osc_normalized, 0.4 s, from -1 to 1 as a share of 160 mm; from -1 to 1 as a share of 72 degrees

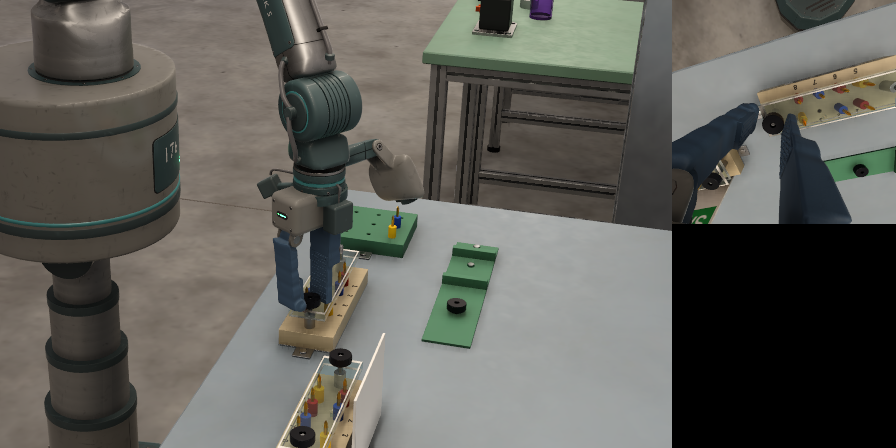R 455 -397 69, 1 -1 -100, 64 77 0, 33. Camera 601 -1638 752, -9 90 -43, 99 11 3

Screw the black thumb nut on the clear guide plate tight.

[-0.009, -0.002, -0.010, -0.001, -0.001, 0.045, 1.00]
